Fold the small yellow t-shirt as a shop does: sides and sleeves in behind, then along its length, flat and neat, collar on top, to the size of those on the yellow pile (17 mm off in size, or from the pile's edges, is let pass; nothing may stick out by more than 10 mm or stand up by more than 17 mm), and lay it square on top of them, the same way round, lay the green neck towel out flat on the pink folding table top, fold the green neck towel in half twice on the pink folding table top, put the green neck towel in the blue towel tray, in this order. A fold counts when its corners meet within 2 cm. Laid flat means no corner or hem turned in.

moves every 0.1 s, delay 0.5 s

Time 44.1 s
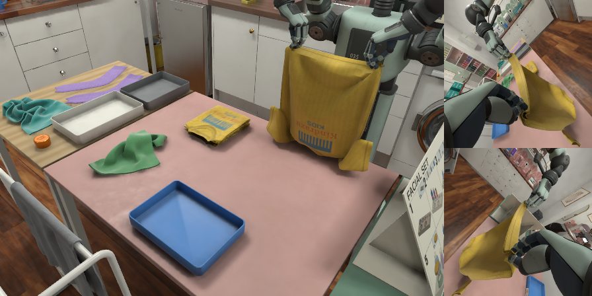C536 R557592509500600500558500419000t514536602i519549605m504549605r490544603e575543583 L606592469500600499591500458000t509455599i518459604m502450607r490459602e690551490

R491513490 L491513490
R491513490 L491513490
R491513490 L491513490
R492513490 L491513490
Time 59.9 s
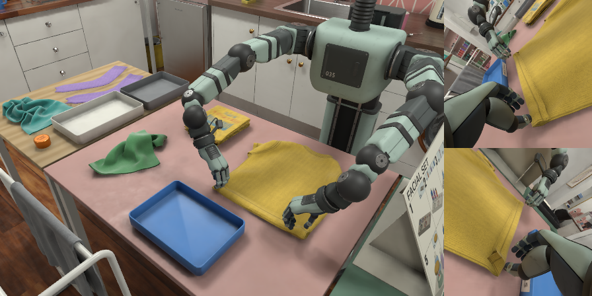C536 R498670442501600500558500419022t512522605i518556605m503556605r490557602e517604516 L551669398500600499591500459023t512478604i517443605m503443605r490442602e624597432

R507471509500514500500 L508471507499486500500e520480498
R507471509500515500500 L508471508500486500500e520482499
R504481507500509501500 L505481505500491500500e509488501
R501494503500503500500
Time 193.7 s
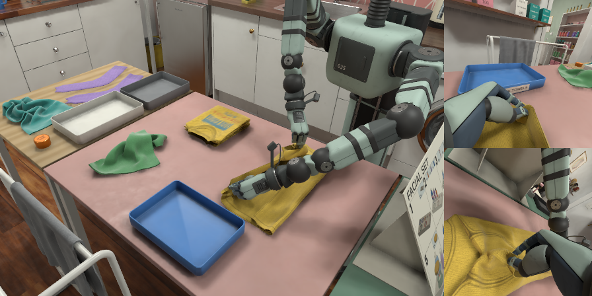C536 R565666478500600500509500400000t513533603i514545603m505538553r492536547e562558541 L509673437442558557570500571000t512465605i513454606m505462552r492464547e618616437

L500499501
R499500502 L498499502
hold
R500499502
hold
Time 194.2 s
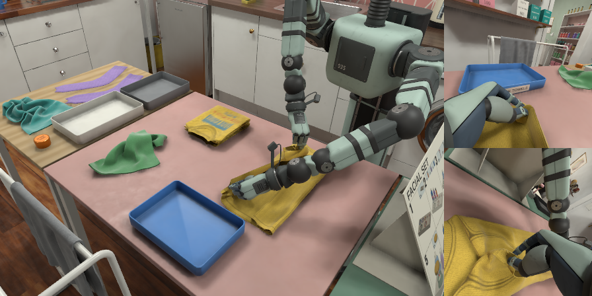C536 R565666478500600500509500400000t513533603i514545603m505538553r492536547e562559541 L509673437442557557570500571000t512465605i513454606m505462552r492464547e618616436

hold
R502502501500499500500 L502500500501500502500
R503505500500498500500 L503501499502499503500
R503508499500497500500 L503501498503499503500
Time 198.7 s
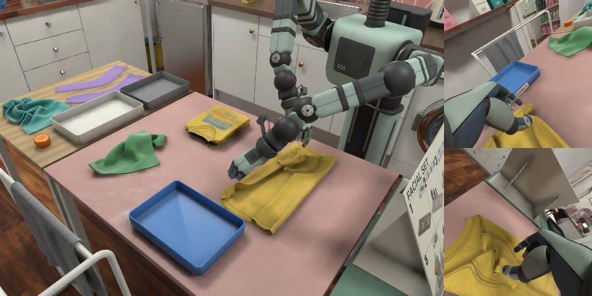C536 R565661480500600500549500413018t512518605i513560605m505537563r492534555e556560545 L512662439481594528583500555015t512480604i512441605m505463562r492466556e606589448

R499499502500495500500t501512496i502489496m500500499r500500499 L496498508495502497500
R500499501500498500500t500498501i500501501m500500501r501500501
Rt501508498i501492498m500500499r501500499
Rt499491503i498508503m500500501r500500501 L502500500
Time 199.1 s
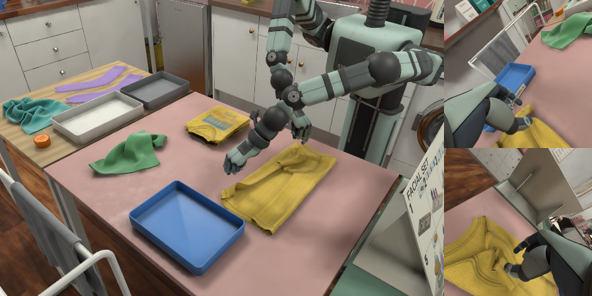C536 R564660480500600500560500420006t513526603i513553604m505536561r492534555e555560545 L509661443492599514587500550015t512480604i512441605m505463562r492466556e599588457

hold
Ri499507502
R501500500
R502500500 L502500500
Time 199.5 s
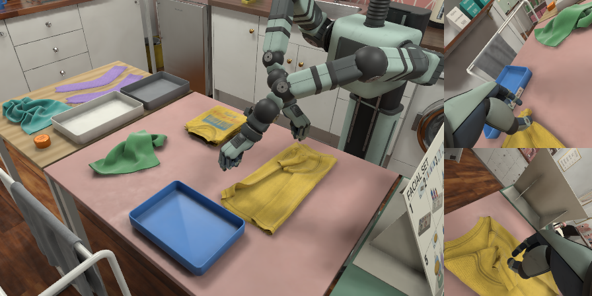C536 R564660481500600500565500424000t513530603i514549603m505536562r492534555e554561545 L507661446496600508588500547015t512480604i512441605m505463562r492466556e597587460

hold
hold
hold
R495502502499498499500t501502500i500498500 L498502502498499499500t500502500i500498500
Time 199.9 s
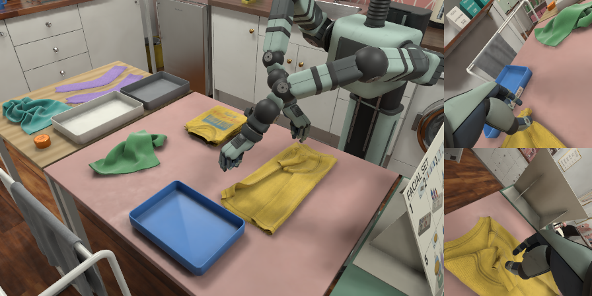C536 R564660481500600500565500424008t512525605i513554605m505536562r492534555e554561545 L507661445496600508588500547015t512480604i512441605m505463562r492466556e597588460

R489505504499496499500t501503500 L495505503497498499500i500497500
R485509506498494498500i500499500 L493509504496498498500t500504500i500496500
R485511506498494498500t501510498i501492498m500500499r500500499 L493511504496498498500t500502500i500498500
R486513505498494498500t500502500i500498500m500500501r500500501 L495512504497497498500t501504500i500497500
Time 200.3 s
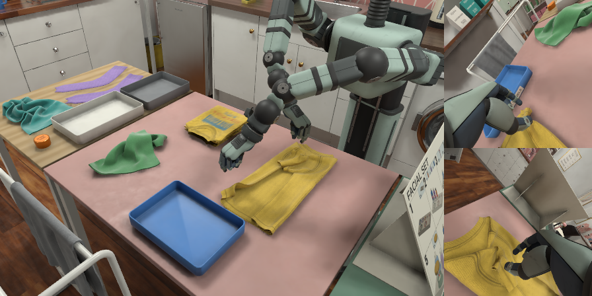C536 R564660481500600500565500424010t512523605i513555605m505536562r492534555e554561545 L507661445496600508588500547015t512480604i512441605m505463562r492466556e597588460

R489514504499494499500t500502500i500497500r500500501 L497513502497496499500
R492515502499496500500t501511496i502489496m500500499r500500499 L498515500498497500500
R495516501500497500500t499500500i500500501m500501500r500500499 L499516500499497500500
R497517501500497500500t500504499i500497499 L501516499500497500500
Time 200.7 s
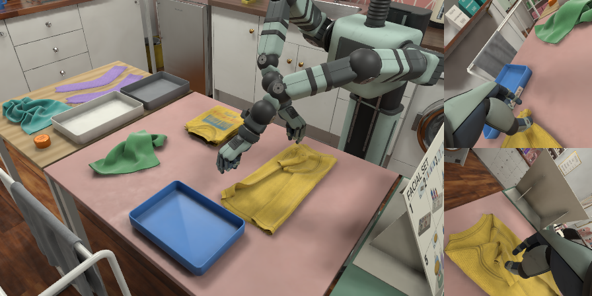C536 R560662482502600498569497427007t513526605i513553605m505536562r492534555e551565546 L505664446498600504587500549018t512482604i513439605m505463562r492466556e593591465

R499518501t500504499i500497499m500500497r500500497 L502516500500497500500
R500516500500499500500t499497501i499502500m500499500r500500501 L501515500500497500500
R501513500500499500500 L501513500
R501507501m500500502 L502506500
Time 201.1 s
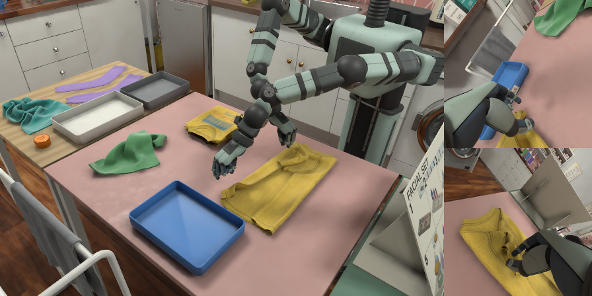C536 R554669483504600496574495433000t513531604i514548605m505536563r492534556e546572545 L502670446500600500585500553023t513485604i513436605m505463562r492466556e589598471

Ri500502501
hold
R501500500t500499500 L503499501
hold
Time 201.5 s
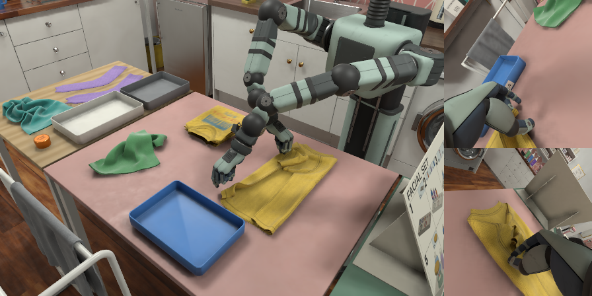C536 R553677483504600497577494436000t513533603i514546604m505536561r492534554e543579543 L502678446500600500582500557024t513486604i513436605m505463562r492466556e587608475

hold
R501499501
L504498501
hold
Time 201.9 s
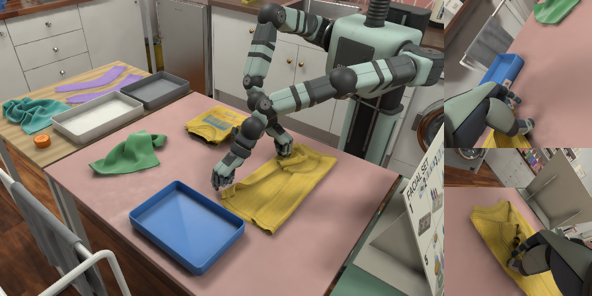C536 R553678483504600497577494436000t512530604i513549605m505537562r492534556e543580542 L502679446500600500582500557024t513486604i513436605m505463562r492466556e587608475

hold
hold
R501501500
R501503500 L503499501
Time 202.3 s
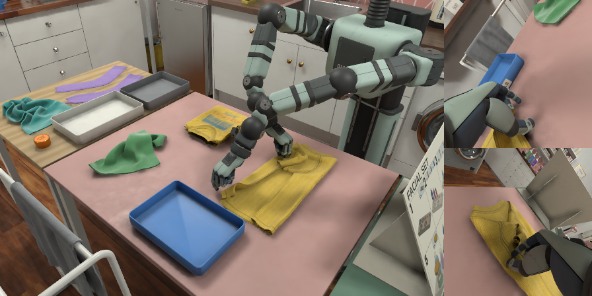C536 R553679483504600497577494436000t512530604i514549605m505537562r492534556e543580542 L502679446500600500582500557024t513486604i513436605m505463562r492466556e588607475

R501505501
R501504501
R501503501
hold
Ri499500500
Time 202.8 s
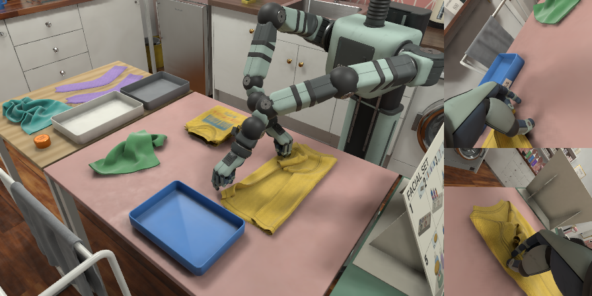C536 R553679483504600497577494436000t512530604i514549605m505537562r492534556e543580542 L502679446500600500582500557024t513486604i513436605m505463562r492466556e588607474

hold
Rt501497501i499503500
R501502500 L504499499
R502502499t501496501i499504501 L505498497
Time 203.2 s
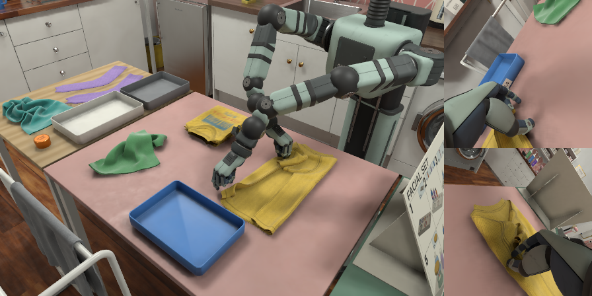C536 R553680483504600496577494436000t512530604i514549605m505537562r492534556e543581542 L502679446500600500582500557024t513486604i513436605m505463562r492466556e588607474

R503502499t501494501i499507501 L505498496
R504502499i499506501 L506499497
R504502499t501491500i498511500 L506498497
R504502499t501495500i499508501 L506498496
R504502498t501492500i498511501 L506498496
R504502498t501492500i499509501 L505498497
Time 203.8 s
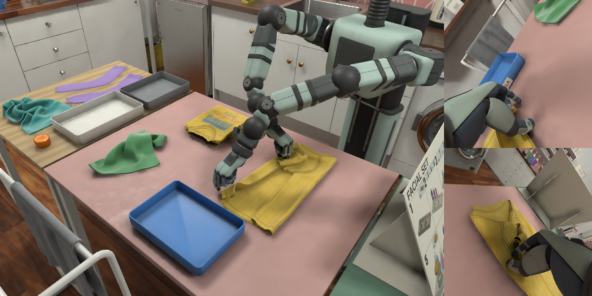C536 R554680483504600496577494436002t513528605i513549605m505537563r492534556e543581542 L503679445500600500582500557024t513486604i513436605m505463562r492466556e588605472

R504502499t501489500i499513500 L505498497
R504502499t500492500i499510500 L506498496
R504502499t500490500i499511500 L506499497
R504501499t501490500i500510500 L505498497
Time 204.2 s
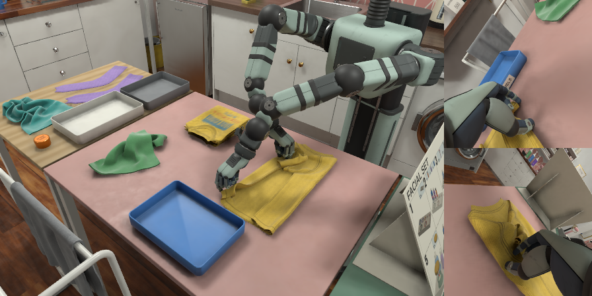C536 R554680482504600496577494436008t513524604i513554605m505537563r492534556e544581541 L505679443500600500582500557024t513486604i513436605m505463562r492466556e589603470

R504501499t501487500i501512500 L505498496
R504501499i501509500 L505498496
R504501499t501490500i501509500 L506498497
R504501499t500491499i500508499 L506497496
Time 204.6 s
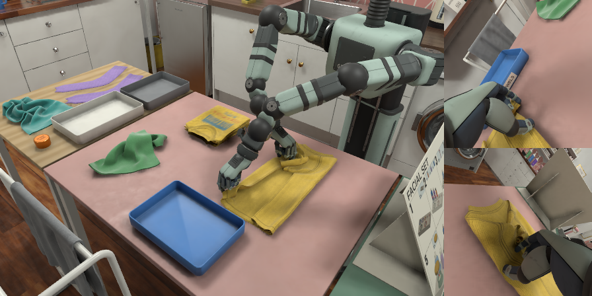C536 R556680481504600496577494436021t513516604i512564605m505537563r492534556e544581541 L507678442500600500582500557024t513486604i513436605m505463562r492466556e591601467

R503500499t499499500 L505498496
R503500498t499503501i500502500 L505498496
R503499498t499505501i500498501 L506498496e502502495
R503499499t500501501 L506498496e502504494
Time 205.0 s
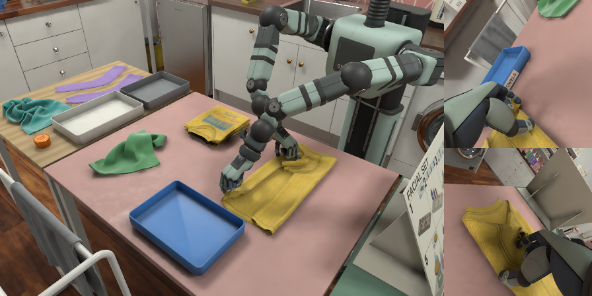C536 R557680480504600497577494436039t514504604i513575605m505537563r492534556e545581540 L508678440500600500582500557024t513486604i513436605m505463562r492466556e592599465

R503500499t500498500 L506499496
R504500499t500497500 L505500496
R504500498t500496500i500503500 L505499497500499500500
R503500498t500498500i500502500 L505499497
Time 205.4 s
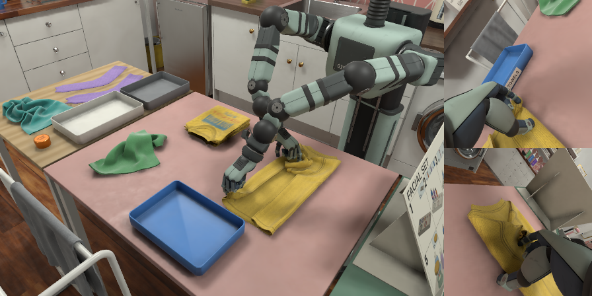C536 R558680480505600497577494436043t513503604i513580604m505537563r492534556e545582539 L510677438500600500582500557024t513486604i513436605m505463562r492466556e593598463

R503500499t500495500i500506500 L505499496500499500500
R503499499t500498500i500503500 L505499496500498500500
R503499499t500495500i500507500 L505499496500497500500
R503500498t500498500 L506500496
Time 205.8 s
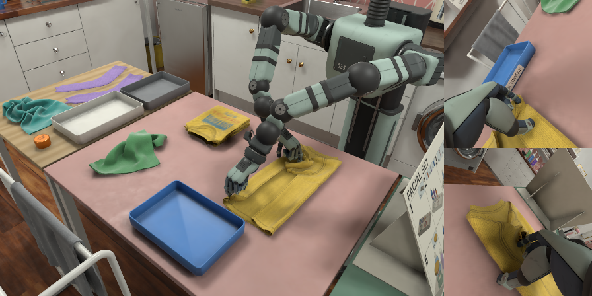C536 R559680479505600497577494436043t513501605i513577605m505537563r492534556e546581539 L512677436500600500581500558024t513486604i513436605m505463562r492466556e595598460

R503500498t500495499i501507498 L506500496499498500500
R503499499t500498500i501503499 L505500496499497500500
R503499499t500496499i501505498 L505500496500497500500
R503499499t500496499i500505498 L505500496500497500500
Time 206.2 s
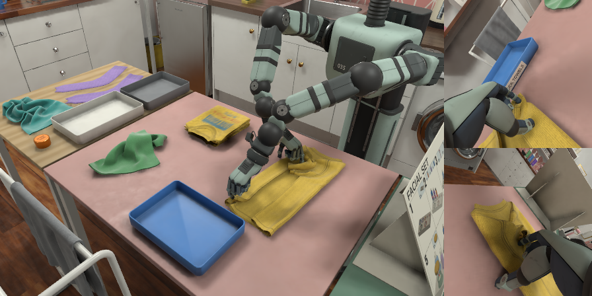C536 R560680478505600497577494436050t513497605i512582605m505537563r492534556e546581538 L513677434500600500580500560024t513486604i513436605m505463562r492466556e596597459

Ri500504499 L504499498
Ri499500500
Ri499497502
Ri500497501
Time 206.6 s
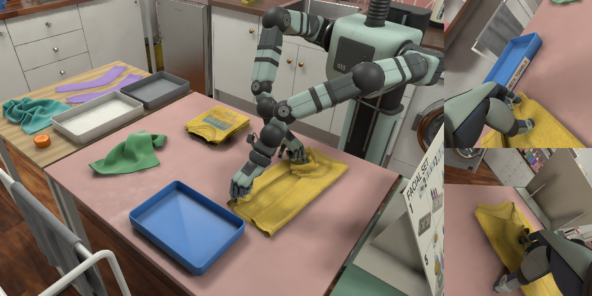C536 R561680477504600497577494436057t512493604i513588604m505537563r492534556e547582538 L515678432500600499578500563024t513486604i513436605m505463562r492466556e596597458

hold
hold
L500500501
Ri500503499
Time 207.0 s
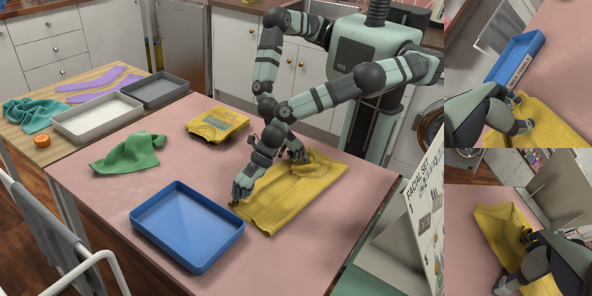C536 R561680477504600497577494436061t512490603i513591603m505537563r492534556e547582537 L516678431500600500576500564024t513486604i513436605m505463562r492466556e597597457

Ri500504499
hold
Ri500503499
Ri500501500
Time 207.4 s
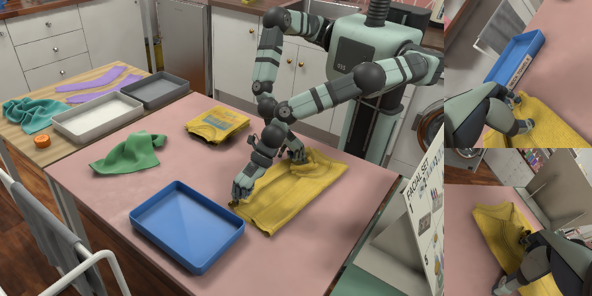C536 R561680477504600497577494436059t512490603i513586605m505537563r492534556e547582537 L516678431500600500576500564024t513486604i513436605m505463562r492466556e597597457

R500498501i500499500 L500498501
R500495502 L500496502
R499491502 L500494503
R499489502 L500492503
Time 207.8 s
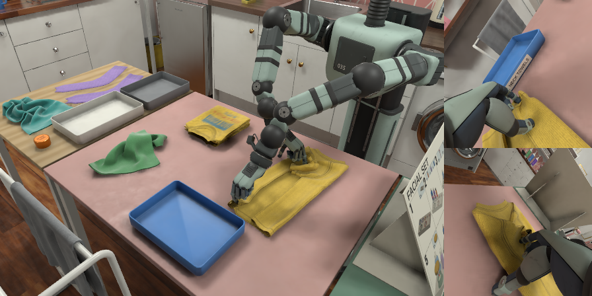C536 R561680477504600497577494436061t512490603i513590603m505537563r492534556e547582537 L516678431500600500577500564024t513486604i513436605m505463562r492466556e596597458

R500489502t500502501i500498501 L501492503
R500489502t500501501i500499501 L502492503
R501489502t500505501i500495501 L502491502t500499500
R502489503500501501500t500504501 L502490502500501500500t500493500i501507500m500500499r500500499
R502488503500502501500t500504501i500495501 L503489502500502500500t500498500i500502500m500501500r500500499
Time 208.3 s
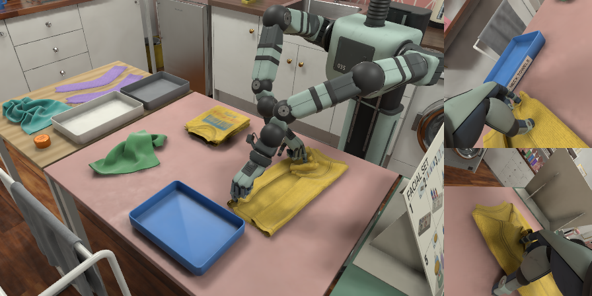C536 R561678477504600497577494436060t512490603i513589604m505537563r492534556e547580538 L515677431500600500577500564024t513486604i513436605m505463562r492466556e596596458

R502488503501502501500t500506500i500498499 L505488503500502500500t500496500i500504500
R503487503501502501500t500508500i500497499 L505487503500502501500t501487497i501512497m500500498r500500498
R504487504501503501500t500510500i500495499 L505487503500503500500t500499500i500502500m500499500r500500501
R504487505501503500500t500510500i500495499 L506486503500503500500t500498501i500502501
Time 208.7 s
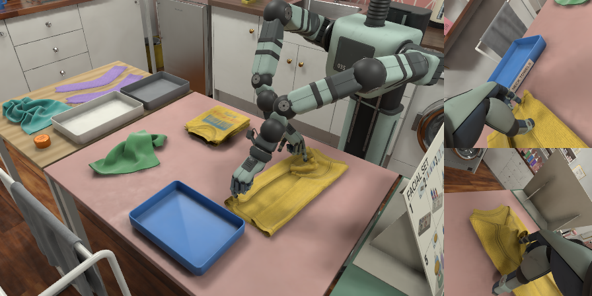C536 R560673478504600497577495436055t513493604i513585605m505537563r492534556e548575540 L515673432500600500577500564023t513485604i513436605m505463562r492466556e597593458

R504486505501503501500t500511500i500494499 L507486503500504500500t500500501i500501500m500500501r500500501
R503488504501503501500t500510500i500492500 L505488503t501487497i502514496m500500498r500500498
Rt500509500i500490500 L503492501500501500500t499500500i499501500m500500501r500500501
R501498501t500503500 L502498501t500496499i500503500m500500501r500499500
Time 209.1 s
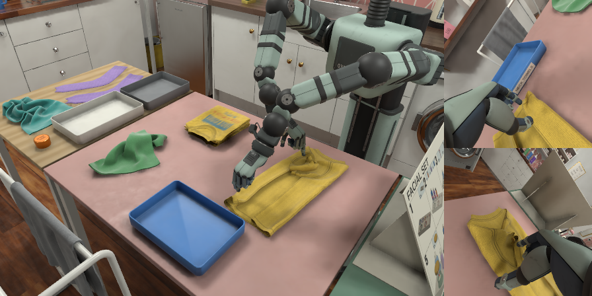C536 R561668479503600497575496434046t513499605i513579607m505537563r492534556e550571541 L516668433500600500578500562014t513480604i513442605m505464562r492466554e599589456

Rt500505499i500493499m500500499r500500499 Lt499506502i498492502r500500501
Rt500498500i499499500m499500500r500500499 Li499496501
Rt500501500i500497500m499500500r501500500
R501500501499501500500t500503500i500496500m500499500r500500501 L501499501
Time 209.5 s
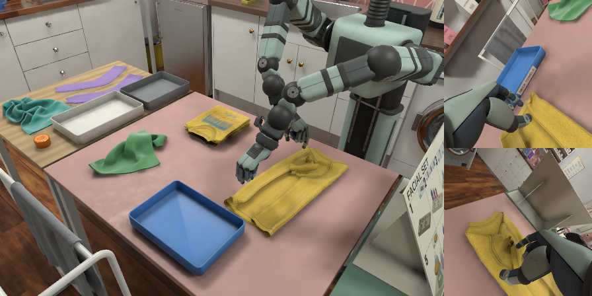C536 R562663480501600499571498430028t513512605i513569606m505537563r492534556e552565544 L519662434500600500581500558002t514472603i514451603m505463561r492466554e602584454

R500501500497502498500t500501500i500498500m501500500 L497501500
R500503499495504495500t500504500i500496500 L494503499
R499505498493505494500t500503499i500496499 L491506497
R500506497492506494500t501512498i501487497m500500498r500500498 L491507497
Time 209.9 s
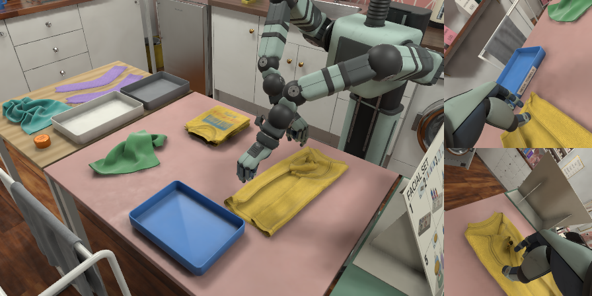C536 R562663480502600499571498430021t513516604i513563605m505537562r492534555e552565544 L519663434500600500581500558009t513476604i513446605m505463562r492466555e602584454

R500508497492506494500t500501500i500498500m499500500r500500499 L491507497
R501509498493506494500t500501501i500498501 L492508497
R501509498494505495500t499499501i499503501m500500501r500500501 L493510498501501500500
R502510498495504496500t501508498i501492498m500500499r500500499 L494510498
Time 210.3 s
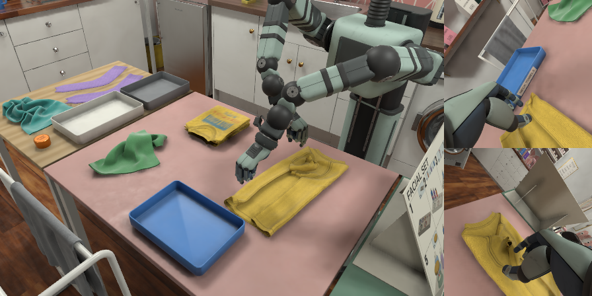C536 R562663480505600495569493428018t513518604i513560606m506536562r492534556e550566545 L517663434500600500581500558010t513477605i513445605m505463562r492466555e601585455

R502511498496502498500t500501500i500499500m500500501r500500501 L496510498
R502511499498501499500t500502500i500499500 L498511499
R502511499t500510497i501492497m500500499r500500499 L499512500
R503512499t499499500i499502500m500501500r500500501 L499512500
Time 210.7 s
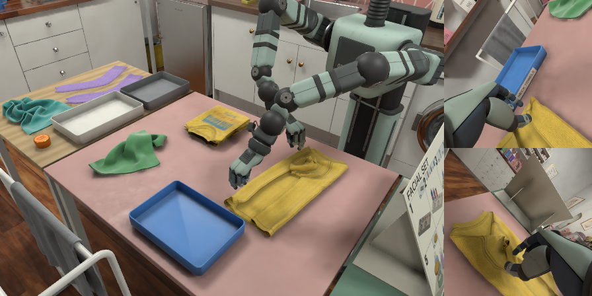C536 R562667478514597482560477423011t513522604i513554605m505536562r492534555e542574548 L512667432500600500582500558010t513477605i513445605m505463562r492466555e596593459

R503512500t499498501i499503501r500500501 L500512500
R502511500t500494502m500500501r500500501 L501511500
R501510500e496512500 L501510501
R501509500 L501508501
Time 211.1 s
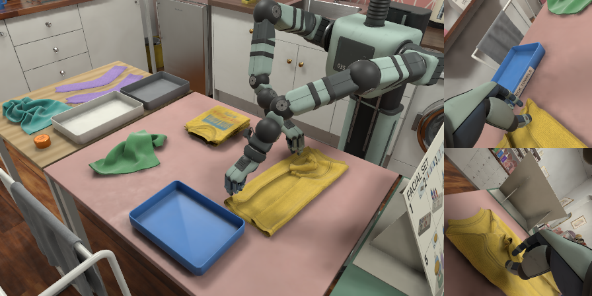C536 R563672477517596477556471423006t513525604i513552605m505536562r492534556e540580547 L510673431500600501582499557010t513477605i513445605m505463562r492466555e594599461

R501505501 L502505501
Li500499500
hold
Rt500497501
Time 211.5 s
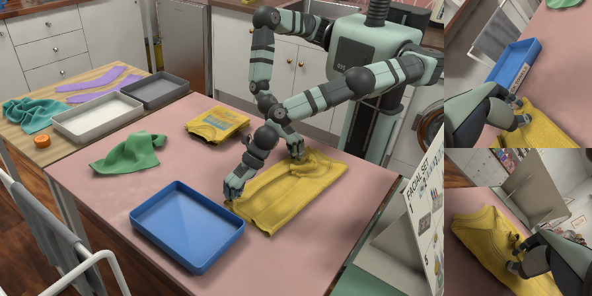C536 R564678476517596477557471423007t512525604i513553605m505537562r492534556e539585546 L509678430500600500582499557010t513477605i513445605m505463562r492466555e593603463

Rt500495501i500502500 Lt500501500
R502502499502500501500t500493501i500503500
R503502498503500503500i500502500
R503502498504500503500t501490501i500504500
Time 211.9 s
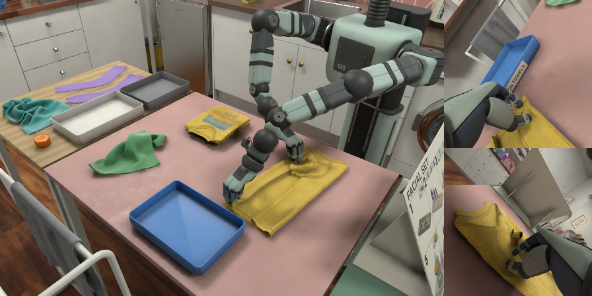C536 R563679476517596477557471423005t512527604i513553605m505537562r492534556e539585546 L509680430500600500582500557010t513477605i513445605m505463562r492466555e593605463

R503502498504500502500t500492501i500502500
R503503498503499502500t501489501i500505500 Li500499500
R503503498503499502500t501491501i500501500
R503503498503500502500t501488501i500504500 Li500498501
R503503499502500502500t501491501i500501500
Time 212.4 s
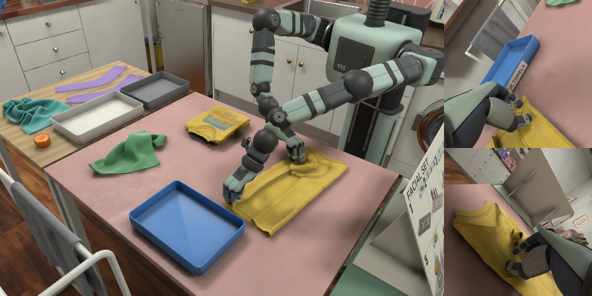C536 R564679476514597479557475422009t513525604i513555605m505537562r492534556e541583544 L509680430500600500582500557010t513477604i513445605m505463562r492466555e593605463

R503503499502499501500t500488500i499505500
R502503499502500501500t501491500i500502500
R502503499502500501500t501489500i500505500 Lt500501500
R502503500i500502500
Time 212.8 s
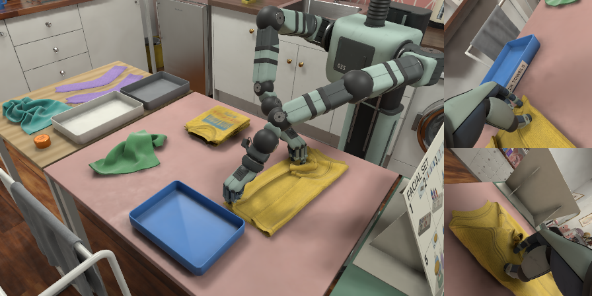C536 R565679474511598484559480421015t513520604i513558605m505537562r492534556e543582542 L509680430500600500582500557010t513477604i513445605m505463562r492466555e593605463

R502503500501499501500t501489500i500505500
R502503500502500501500t501491500i500502500 Li499499499
R502503500t501488499i500505500
R502503500501500500500t501492499i500502500
